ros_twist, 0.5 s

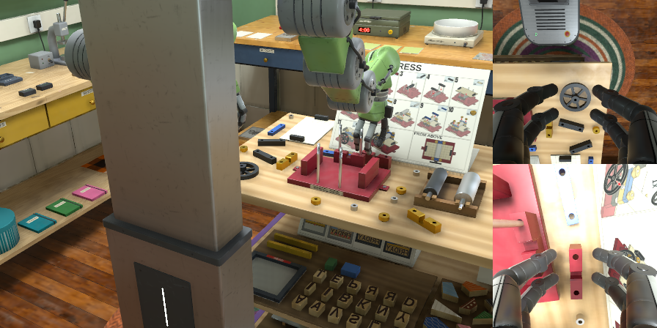R 635 -117 61, 1 9 -100, 99 -13 0, 45, tips 18 -30 146, 18 31 146, -18 31 146, -18 -31 146. L 332 188 176, 0 0 -100, 4 100 0, 44, tips 18 30 146, 18 -30 146, -18 -30 146, -18 29 146. Base. Camera -787 -594 715, 76 49 -43, 52 -85 -4

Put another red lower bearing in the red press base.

right_twist: {linear: {x: 0.002, y: -0.006, z: -0.029}, angular: {x: 0.00, y: 0.00, z: 0.00}}
right_gripper: {position: 0.033}
right_thumb: {thumb_x: 0.000, thumb_y: 0.014, thumb_z: 0.000}
right_index: {index_x: 0.000, index_y: -0.013, index_z: 0.000}
right_middle: {middle_x: 0.000, middle_y: -0.010, middle_z: 0.000}
right_ring: {ring_x: 0.000, ring_y: 0.010, ring_z: 0.000}
left_twist: {linear: {x: 0.000, y: 0.000, z: 0.000}, angular: {x: 0.00, y: 0.00, z: 0.00}}
left_gripper: {position: 0.044}
left_thumb: {thumb_x: 0.000, thumb_y: 0.000, thumb_z: 0.000}
left_index: {index_x: 0.000, index_y: 0.000, index_z: 0.000}
left_middle: {middle_x: 0.000, middle_y: 0.000, middle_z: 0.000}
left_ring: {ring_x: 0.000, ring_y: 0.000, ring_z: 0.000}
cmd_vel: {linear: {x: 0.000, y: 0.000}, angular: {z: 0.000}}
